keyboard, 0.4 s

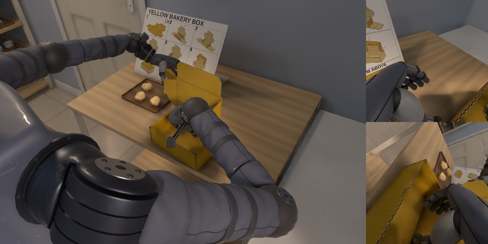R -17 647 694, 30 90 32, -73 0 68, 52, tips 15 13 124, 21 80 126, 4 80 125, -12 81 121, -27 82 109. L -50 591 888, 30 70 -65, -89 -3 -45, 66, tips 15 -6 125, 21 -87 125, 4 -87 125, -12 -88 121, -27 -90 109. Base. Camera 1500, -3 66 75, 100 5 0

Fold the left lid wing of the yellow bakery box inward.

R> d2 f45 w3 L> d8 f3 s9
